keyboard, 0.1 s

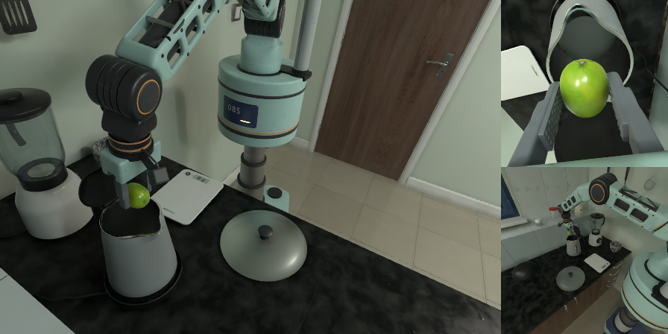R -188 396 405, -11 99 7, -51 0 -86, 42. Camera 662, 5 60 80, 100 -8 0

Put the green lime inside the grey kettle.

> a1 x13
